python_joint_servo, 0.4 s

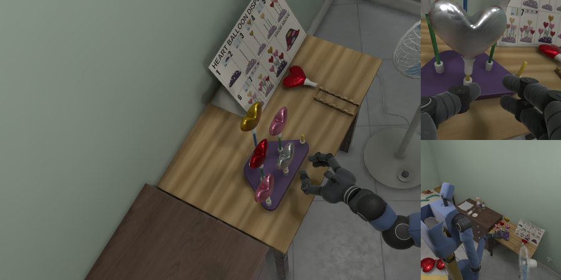R joints -10 22 -31 112 49 -41 90, 666 -288 109, 81 -27 -51, -24 -96 13, 27, tips 0 -26 176, 15 24 178, -15 24 178. Torso joints 924. Base. Camera 434 237 1526, 35 -29 -89, -83 -54 -16
arm.servo_j([-0.183, 0.391, -0.544, 1.946, 0.854, -0.716, 1.573])
arm.gripper.move(0.027)
arm.move_thumb(0.000, -0.026, 0.176)
arm.move_index(0.015, 0.024, 0.178)
arm.move_middle(-0.015, 0.024, 0.178)
torso.move(0.924)
base.move(0.000, 0.000, 0.000)

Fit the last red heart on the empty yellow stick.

arm.servo_j([-0.121, 0.488, -0.414, 1.970, 0.748, -1.100, 1.542])
arm.gripper.move(0.028)
arm.move_index(0.015, 0.025, 0.178)
